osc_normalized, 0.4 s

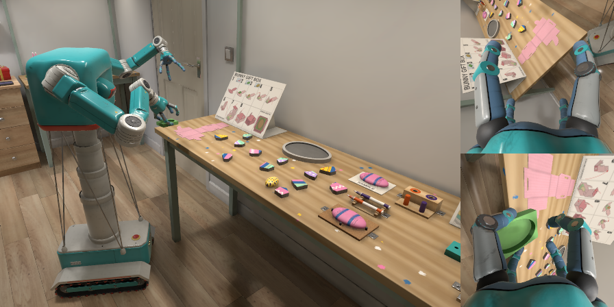R 418 -47 139, 55 39 -73, 83 -28 48, 67, tips 0 -49 123, 31 0 122, 0 31 122, -44 0 123. L 420 402 272, 32 -70 -64, -90 -43 1, 126, tips 0 73 123, 73 0 123, 0 -73 123, -73 0 123. Base. Camera 492 -1494 615, 13 90 -42, 99 -14 1

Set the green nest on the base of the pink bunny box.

[0.034, 0.051, -0.009, 0.000, 0.000, 0.000, 0.15, 0.000, 0.000, 0.000, -0.009, 0.000, -0.003, 0.000, -0.009, -0.003, 0.014, 0.000, -0.003, 0.000, 0.000, 0.000, 0.000, 0.000, 0.000, -1.00, 0.000, 0.000, 0.000, 0.000, 0.000, 0.000, 0.000, 0.000, 0.000, 0.000, 0.000, 0.000, 0.016, 0.000, -0.001]
